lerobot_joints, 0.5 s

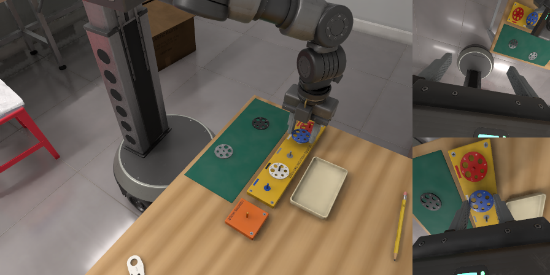R joints 89 6 -119 52 -65 17 54, 646 -157 43, 0 1 -100, 100 -7 0, 47. L joints 138 -7 -141 93 -30 44 -167, 526 34 301, 0 0 -100, 0 -100 0, 110. Torso joints 744. Camera 750 -733 628, -38 56 -74, 85 53 -4
{"right_j1.pos": 89.3, "right_j2.pos": 5.7, "right_j3.pos": -119.2, "right_j4.pos": 52.3, "right_j5.pos": -65.4, "right_j6.pos": 17.0, "right_j7.pos": 54.4, "right_grip.pos": 42, "left_j1.pos": 137.6, "left_j2.pos": -7.1, "left_j3.pos": -141.0, "left_j4.pos": 93.1, "left_j5.pos": -29.6, "left_j6.pos": 44.5, "left_j7.pos": -167.2, "left_grip.pos": 100, "t1.pos": 744.2}

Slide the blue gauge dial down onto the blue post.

{"right_j1.pos": 91.5, "right_j2.pos": 14.6, "right_j3.pos": -118.3, "right_j4.pos": 59.3, "right_j5.pos": -66.0, "right_j6.pos": 15.4, "right_j7.pos": 51.4, "right_grip.pos": 34, "left_j1.pos": 137.7, "left_j2.pos": -7.1, "left_j3.pos": -141.0, "left_j4.pos": 93.2, "left_j5.pos": -29.6, "left_j6.pos": 44.5, "left_j7.pos": -167.2, "left_grip.pos": 100, "t1.pos": 744.1}
